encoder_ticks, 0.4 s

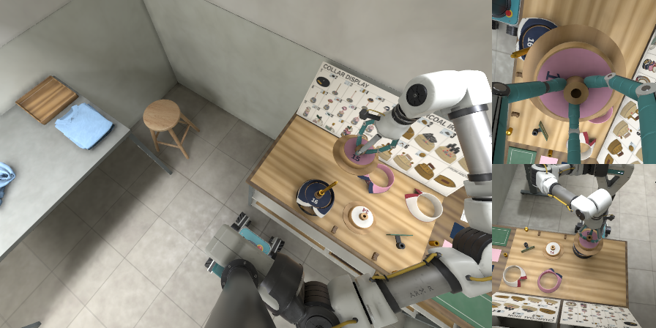R joints 119 34 -93 80 -70 105 -118, 542 -120 383, 0 0 -100, 97 -25 0, 25, tips 0 -17 198, 18 11 199, -16 10 199. Torso joints 338. Base. Camera 64 26 1037, 29 21 -93, 58 -82 -1
3403,2440,986,2962,1249,3241,709,25,0,-17,198,18,11,199,-16,10,199,338,0,0,2048

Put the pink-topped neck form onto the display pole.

3430,2498,1001,3123,1297,3236,819,10,0,-1,193,-6,-5,189,6,-4,190,339,0,0,2048
